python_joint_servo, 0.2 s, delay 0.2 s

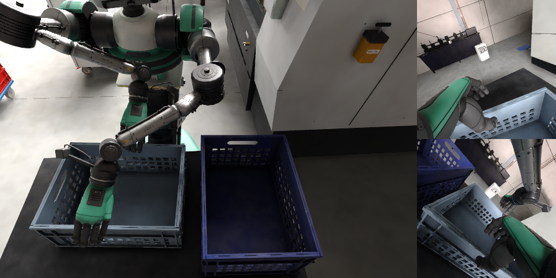R joints 130 7 -115 122 63 -82 113, 421 41 913, 18 -15 -97, 98 6 17, 56, tips 15 12 124, 21 82 125, 4 82 126, -12 83 122, -27 85 109. L joints 99 15 -98 67 54 -46 80, 710 -43 909, 17 -33 -93, -98 -8 -16, 56, tips 15 -12 124, 21 -82 125, 4 -83 126, -12 -83 122, -27 -84 109. Torso joints 202. Camera 935 262 1553, -64 1 -77, -2 100 3
right.servo_j([2.270, 0.131, -2.011, 2.132, 1.095, -1.426, 1.978])
right.gripper.move(0.056)
right.move_thumb(0.015, 0.012, 0.124)
right.move_index(0.021, 0.082, 0.125)
right.move_middle(0.004, 0.082, 0.126)
right.move_ring(-0.012, 0.083, 0.122)
right.move_little(-0.027, 0.085, 0.109)
left.servo_j([1.735, 0.255, -1.703, 1.170, 0.940, -0.800, 1.401])
left.gripper.move(0.056)
left.move_thumb(0.015, -0.012, 0.124)
left.move_index(0.021, -0.082, 0.125)
left.move_middle(0.004, -0.083, 0.126)
left.move_ring(-0.012, -0.083, 0.122)
left.move_little(-0.027, -0.084, 0.109)
torso.move(0.202)

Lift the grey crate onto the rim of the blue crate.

right.servo_j([2.073, 0.129, -2.035, 2.089, 0.925, -1.494, 1.992])
right.gripper.move(0.042)
right.move_thumb(0.015, 0.019, 0.125)
right.move_index(0.021, 0.073, 0.125)
right.move_middle(0.004, 0.074, 0.125)
right.move_ring(-0.012, 0.075, 0.122)
right.move_little(-0.027, 0.074, 0.109)
left.servo_j([1.656, 0.241, -1.734, 1.145, 0.844, -0.735, 1.475])
left.gripper.move(0.041)
left.move_thumb(0.015, -0.019, 0.125)
left.move_index(0.021, -0.074, 0.125)
left.move_middle(0.004, -0.073, 0.126)
left.move_ring(-0.012, -0.074, 0.122)
left.move_little(-0.027, -0.074, 0.109)
